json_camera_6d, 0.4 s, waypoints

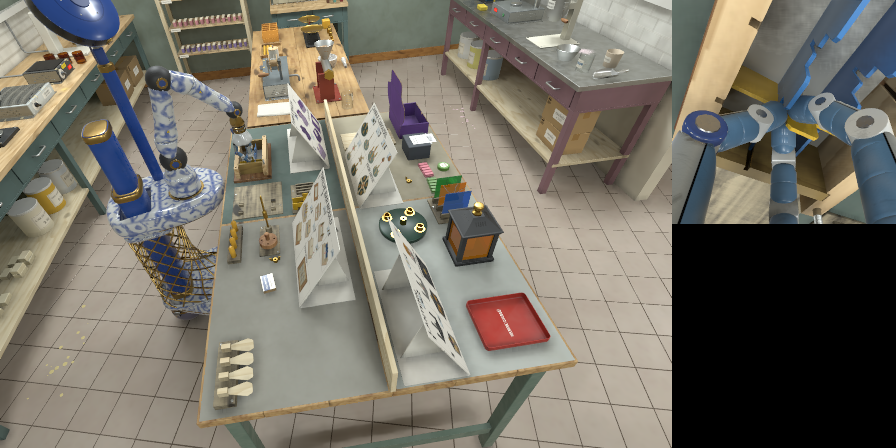R -427 -317 1841, 8 73 68, 99 -15 5, 3, tips 0 -6 145, 11 6 146, -9 5 147. Base. Camera 1095, -6 -72 -70
{"arm": {"position": [-0.427, -0.317, 1.841], "rotation": [-0.140, -0.667, 0.731, 0.987, -0.154, 0.048], "gripper": 0.003, "thumb": [0.000, -0.006, 0.145], "index": [0.011, 0.006, 0.146], "middle": [-0.009, 0.005, 0.147]}, "base": [0.000, 0.000, 0.000]}

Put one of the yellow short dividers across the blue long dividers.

{"arm": {"position": [-0.427, -0.327, 1.831], "rotation": [-0.140, -0.667, 0.732, 0.987, -0.154, 0.048], "gripper": 0.019, "thumb": [0.000, -0.022, 0.147], "index": [0.015, 0.008, 0.147], "middle": [-0.014, 0.008, 0.147]}, "base": [0.000, 0.000, 0.000]}
